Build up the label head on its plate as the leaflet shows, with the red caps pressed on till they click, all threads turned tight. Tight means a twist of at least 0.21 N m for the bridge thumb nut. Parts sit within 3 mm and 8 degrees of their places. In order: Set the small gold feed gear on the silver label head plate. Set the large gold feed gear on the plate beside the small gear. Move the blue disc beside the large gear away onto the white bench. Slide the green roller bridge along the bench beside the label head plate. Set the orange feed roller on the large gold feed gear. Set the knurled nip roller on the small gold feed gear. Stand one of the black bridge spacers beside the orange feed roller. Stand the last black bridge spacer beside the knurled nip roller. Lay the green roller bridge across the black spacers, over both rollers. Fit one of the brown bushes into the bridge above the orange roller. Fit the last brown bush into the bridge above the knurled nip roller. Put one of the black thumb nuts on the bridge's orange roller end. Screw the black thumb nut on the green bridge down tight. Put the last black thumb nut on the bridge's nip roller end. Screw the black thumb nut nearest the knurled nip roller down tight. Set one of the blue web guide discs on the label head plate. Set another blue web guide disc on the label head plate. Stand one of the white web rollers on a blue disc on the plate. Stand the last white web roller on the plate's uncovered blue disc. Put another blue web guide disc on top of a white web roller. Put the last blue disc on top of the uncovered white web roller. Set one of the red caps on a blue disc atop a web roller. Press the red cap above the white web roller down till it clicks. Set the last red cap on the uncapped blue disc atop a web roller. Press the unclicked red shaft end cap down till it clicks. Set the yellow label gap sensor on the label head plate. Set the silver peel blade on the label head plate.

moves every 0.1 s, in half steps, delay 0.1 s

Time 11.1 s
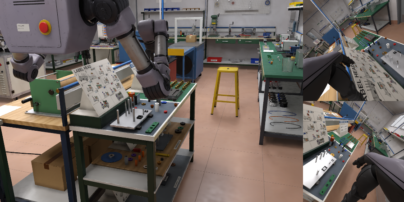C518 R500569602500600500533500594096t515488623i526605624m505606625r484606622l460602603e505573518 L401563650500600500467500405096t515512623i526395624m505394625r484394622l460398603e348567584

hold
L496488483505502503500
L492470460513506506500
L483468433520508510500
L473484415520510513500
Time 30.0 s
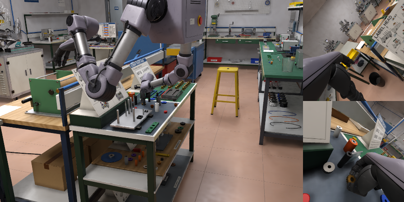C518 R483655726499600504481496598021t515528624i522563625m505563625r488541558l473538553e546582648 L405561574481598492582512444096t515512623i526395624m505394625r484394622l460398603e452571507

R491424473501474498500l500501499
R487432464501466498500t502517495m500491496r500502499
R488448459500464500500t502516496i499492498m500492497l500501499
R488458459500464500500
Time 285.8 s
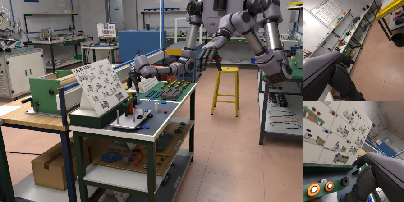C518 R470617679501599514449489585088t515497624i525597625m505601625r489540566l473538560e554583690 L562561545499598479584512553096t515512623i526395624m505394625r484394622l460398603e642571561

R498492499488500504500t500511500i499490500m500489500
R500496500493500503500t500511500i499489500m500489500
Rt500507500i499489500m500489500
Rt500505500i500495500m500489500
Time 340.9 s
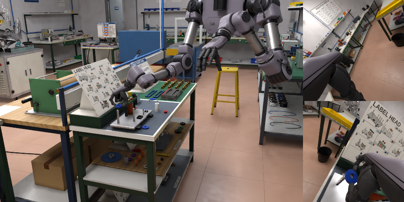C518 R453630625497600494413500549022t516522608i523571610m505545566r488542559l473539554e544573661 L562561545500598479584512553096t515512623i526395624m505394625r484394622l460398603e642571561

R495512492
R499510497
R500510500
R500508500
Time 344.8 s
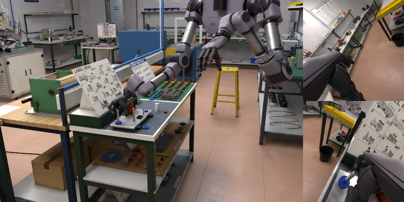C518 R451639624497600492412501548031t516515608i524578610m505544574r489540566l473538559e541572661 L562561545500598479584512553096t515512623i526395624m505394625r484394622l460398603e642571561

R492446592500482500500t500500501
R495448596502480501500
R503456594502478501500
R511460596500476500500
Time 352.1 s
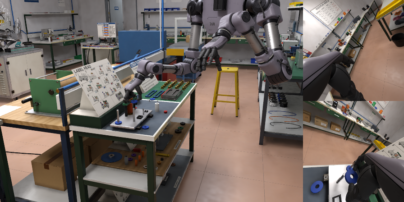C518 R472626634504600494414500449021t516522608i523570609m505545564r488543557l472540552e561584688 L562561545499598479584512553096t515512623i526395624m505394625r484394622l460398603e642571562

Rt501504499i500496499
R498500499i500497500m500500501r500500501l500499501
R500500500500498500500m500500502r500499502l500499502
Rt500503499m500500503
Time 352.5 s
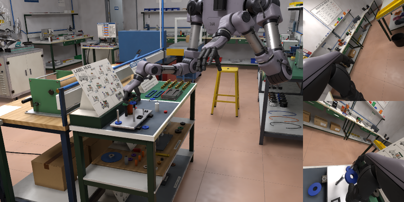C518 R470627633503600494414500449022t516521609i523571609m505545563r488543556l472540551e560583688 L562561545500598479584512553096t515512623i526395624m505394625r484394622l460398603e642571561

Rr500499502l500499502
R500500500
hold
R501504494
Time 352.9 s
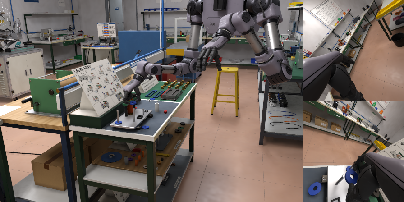C518 R470627633504600494414500448022t515521608i523571610m505545566r488541559l473539553e560583688 L562561545500598479584512553096t515512623i526395624m505394625r484394622l460398603e642571561

R506512487
R507518481
R508518484
R505514489
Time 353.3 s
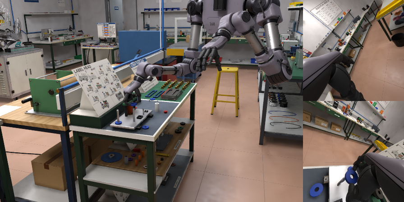C518 R471629630504600494414500448022t515521608i523571610m505545566r488541559l473539554e560583686 L562561545500598479584512553096t515512623i526395624m505394625r484394622l460398603e642571562

R502512497
R500512500
R500510500
R500510500
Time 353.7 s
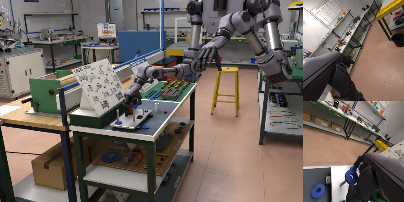C518 R472632629504600494414500448022t515521608i523571610m505545566r488541559l473539554e561583685 L562561545500598479584512553096t515512623i526395624m505394625r484394622l460398603e642571562

R500508500
R500506500
R500504500
hold
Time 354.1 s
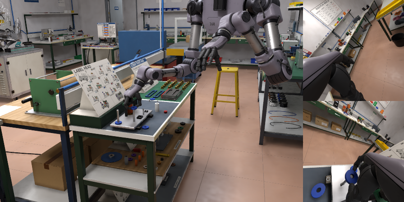C518 R472634629504600494414500448022t515521608i523571610m505545566r488541559l473539554e561583685 L562561545499598479584512553096t515512623i526395624m505394625r484394622l460398603e642571562

hold
hold
R500512500
R500528500
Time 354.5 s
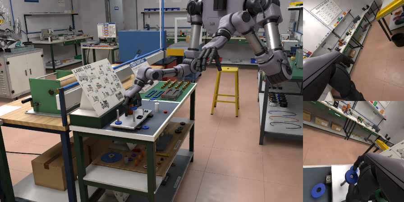C518 R472634629504600494414500448022t515521608i523571610m505545566r488541559l473539554e561583685 L562561545500598479584512553096t515512623i526395624m505394625r484394622l460398603e642571561

R502542501
R500550500
R500554500
R500546500t501504500i500495498
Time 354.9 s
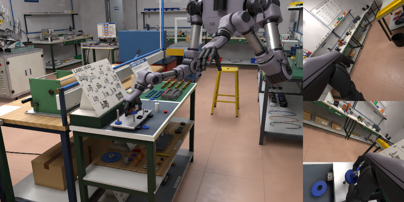C518 R472642629504600494414500448022t515521608i523571610m505545566r488541559l473539554e560583684 L562561545500598479584512553096t515512623i526395624m505394625r484394622l460398603e642571561

R502534501t501505499i499494497r500501499l500501499
R502524501t501503500i500497499r500500499
R502516501t500501500i500499500r500499500l500499500
Rt500499500i500501501r500499501l500499501
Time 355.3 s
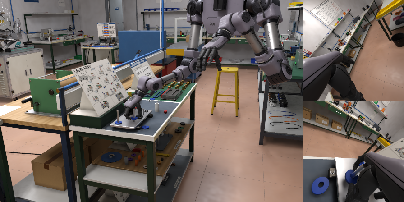C518 R472650629504600494414500448022t516521609i523571609m505545566r488542558l472539553e559583684 L561561545499598479584512553096t515512623i526395624m505394625r484394622l460398603e642571562

R500502500
Rt500499500i500501500
Rt500499500i500501500
Rt500496500i500503500
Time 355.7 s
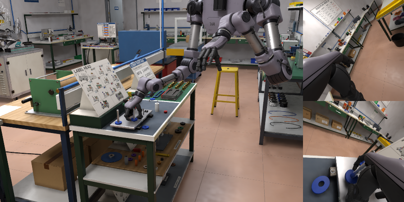C518 R472651629504600494414500448024t515520609i523572610m505545566r488541559l473538554e559583684 L562561545499598479584512553096t515512623i526395624m505394625r484394622l460398603e642571562

Rt500495500i501505499m500499502r500500502l500500502
Rm500499505r500499504l500499503
Rm500500506r500499505l500499504
Rm500500505r500500504l500499503
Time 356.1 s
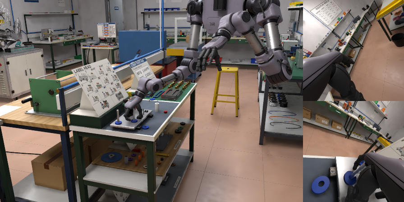C518 R472651629504600494414500448030t515515609i524577610m505544568r489541561l473538555e559583684 L562561545499598479584512553096t515512623i526395624m505394625r484394622l460398603e642571561

Rm500500503r500500503l500500502
Rl500500502
Rm500500501
hold
R500496500
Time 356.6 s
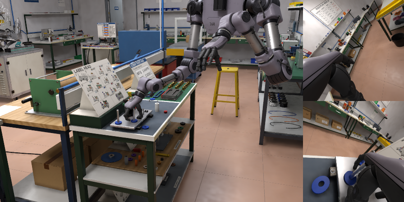C518 R472651629504600494414500448031t515515609i524578609m505544574r489540566l473537560e559583684 L562561545500598479584512553096t515512623i526395624m505394625r484394622l460398603e642571561

R500478500
R500456500
R502430501
R505414508t500502499i500498500
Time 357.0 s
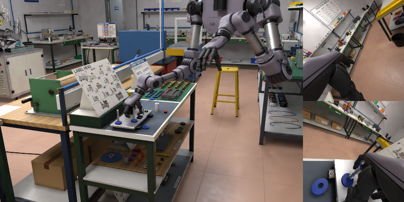C518 R472646629503600494414500448031t515515609i524578609m505544574r489540566l473537560e560583684 L562561545500598479584512553096t515512623i526395624m505394625r484394622l460398603e642571561

R514412530t500505499i499495500
R527426555t500505500
R540454576t500503500i500498500
R548478586t501504500i500496499m500500498r500500498l500500498
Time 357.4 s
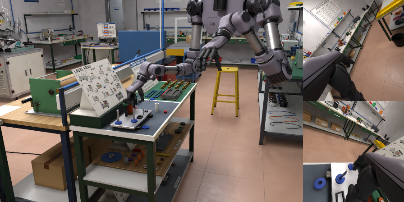C518 R476627637503600494414499448025t515519608i523573609m505544574r489540566l473537560e564584690 L562561545499598479584512553096t515512623i526395624m505394625r484394622l460398603e642571561

R551496593502500501500t500499500i500499500m500500501r500500501l500500499
R550506594t500502500i500497500m500499500r500500499
R550514594t500499500i500501501m500500501r500500501l500500501
R549520592503500499500
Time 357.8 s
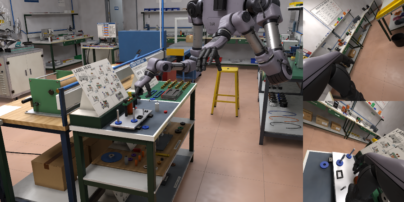C518 R487627656502600494414499448022t516521608i523571609m505543574r489540565l473537559e574583711 L562561545500598479584512553096t515512623i526395624m505394625r484394622l460398603e642571561

R550526590
R548530589
R547532591502500501500
R545534587
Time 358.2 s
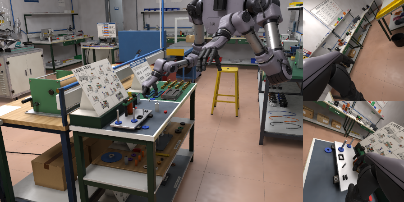C518 R496631673503600496414500449023t516520608i523572610m505544574r489540566l473537559e581574734 L562561545500598479584512553096t515512623i526395624m505394625r484394622l460398603e642571561

R541534575
R533532561
R522524540
R513518525
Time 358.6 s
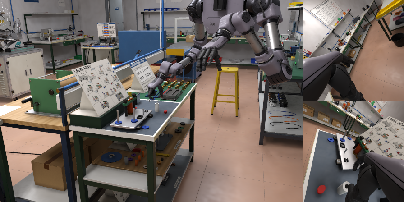C518 R505639690502600496414500448023t516520608i523572610m505544574r489540566l473537559e586564749 L562561545499598479584512553096t515512623i526395624m505394625r484394622l460398603e642571561

R505512510
R502506504
hold
hold
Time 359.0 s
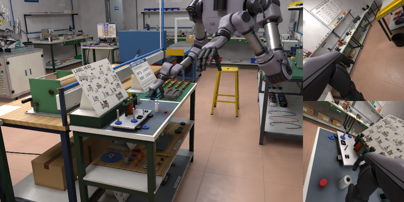C518 R506641692502600496414500448023t516520608i523572610m505544574r489540566l473537559e586562751 L562561545499598479584512553096t515512623i526395624m505394625r484394622l460398603e642571561

R499500502
hold
hold
hold
R501524498502500501500
